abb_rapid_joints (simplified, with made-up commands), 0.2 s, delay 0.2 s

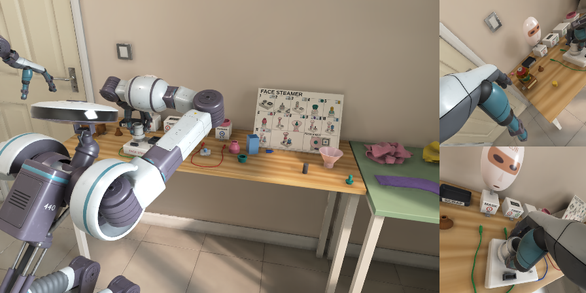R joints 153 10 -85 110 77 -106 111, 650 167 106, 0 0 -100, 97 -26 0, 41, tips 20 25 153, 34 87 155, 8 86 154. L joints -33 80 132 117 102 -105 20, 447 556 275, 0 0 -100, -100 0 0, 119, tips 21 14 152, 30 -130 154, 6 -130 154. Torso joints 146. Base. Camera -417 -834 722, 79 41 -44, 47 -88 3
T_ROB_R: MoveAbsJ [153.1,10.3,-85.3,110.4,76.8,-106.1,110.8], v10, fine, tool0;
T_ROB_R: g_MoveTo 40.7;
T_ROB_R: Set_thumb [20.2,25.3,153.3];
T_ROB_R: Set_index [33.8,86.7,154.8];
T_ROB_R: Set_middle [8.3,86.2,154.5];
T_ROB_L: MoveAbsJ [-32.9,79.8,131.6,116.8,102.3,-104.7,19.6], v10, fine, tool0;
T_ROB_L: g_MoveTo 119.0;
T_ROB_L: Set_thumb [21.4,13.5,151.9];
T_ROB_L: Set_index [29.9,-129.6,153.6];
T_ROB_L: Set_middle [5.8,-130.1,154.5];
Set_torso [145.8];
Set_base [0.0,0.0,0.0];

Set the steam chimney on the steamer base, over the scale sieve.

T_ROB_R: MoveAbsJ [150.4,16.5,-82.6,114.6,73.2,-92.6,87.0], v150, fine, tool0;
T_ROB_R: g_MoveTo 51.5;
T_ROB_R: Set_thumb [21.3,20.4,153.3];
T_ROB_R: Set_index [33.8,93.1,154.9];
T_ROB_R: Set_middle [9.2,93.5,154.6];
T_ROB_L: MoveAbsJ [-32.9,80.0,131.8,116.7,102.3,-105.0,19.7], v10, fine, tool0;
Set_torso [144.7];
Set_base [-0.1,-0.1,0.0];
